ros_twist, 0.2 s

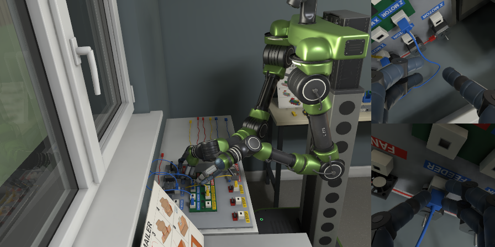R 586 115 46, 54 -7 -84, -36 88 -31, 13, tips 0 -11 145, 12 23 147, -12 16 144. L 487 317 152, 80 13 -58, 28 79 55, 22, tips 0 20 145, 12 -19 146, -12 -20 147. Base. Camera 457 1300 877, 6 -90 -44, -100 -3 -8

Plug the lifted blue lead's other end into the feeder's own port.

right_twist: {linear: {x: -0.003, y: 0.001, z: 0.002}, angular: {x: 0.00, y: 0.00, z: 0.00}}
right_gripper: {position: 0.000}
right_thumb: {thumb_x: 0.000, thumb_y: 0.000, thumb_z: 0.000}
right_index: {index_x: 0.000, index_y: 0.000, index_z: 0.000}
right_middle: {middle_x: 0.000, middle_y: 0.000, middle_z: 0.000}
left_twist: {linear: {x: 0.002, y: 0.001, z: -0.001}, angular: {x: 0.00, y: 0.00, z: 0.00}}
left_gripper: {position: 0.022}
left_thumb: {thumb_x: 0.000, thumb_y: 0.000, thumb_z: 0.000}
left_index: {index_x: 0.000, index_y: 0.000, index_z: 0.000}
left_middle: {middle_x: 0.000, middle_y: 0.000, middle_z: 0.000}
cmd_vel: {linear: {x: 0.000, y: 0.000}, angular: {z: 0.00}}
